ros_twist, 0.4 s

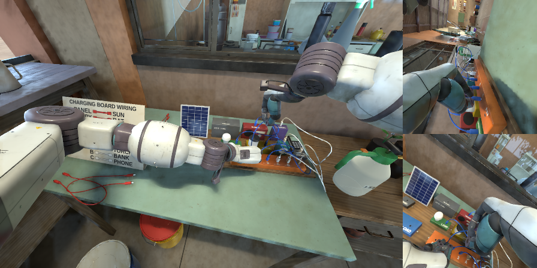R 702 -167 259, 0 0 -100, 100 0 0, 0, tips 24 49 134, 28 65 136, 9 56 79. L 694 -138 85, 74 -20 -64, 6 97 -22, 0, tips 19 -49 152, 24 -70 154, 9 -56 79. Base. Camera 228 12 586, 75 10 -66, 14 -99 0

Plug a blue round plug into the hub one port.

right_twist: {linear: {x: 0.000, y: 0.000, z: 0.000}, angular: {x: 0.00, y: 0.00, z: 0.00}}
right_gripper: {position: 0.000}
right_thumb: {thumb_x: 0.000, thumb_y: 0.000, thumb_z: 0.000}
right_index: {index_x: 0.000, index_y: 0.000, index_z: 0.000}
right_middle: {middle_x: 0.000, middle_y: 0.000, middle_z: 0.000}
left_twist: {linear: {x: -0.002, y: 0.003, z: -0.006}, angular: {x: -0.07, y: 0.01, z: 0.00}}
left_gripper: {position: 0.000}
left_thumb: {thumb_x: 0.000, thumb_y: 0.000, thumb_z: 0.000}
left_index: {index_x: 0.000, index_y: 0.000, index_z: 0.000}
left_middle: {middle_x: 0.000, middle_y: 0.000, middle_z: 0.000}
cmd_vel: {linear: {x: 0.000, y: 0.000}, angular: {z: 0.000}}
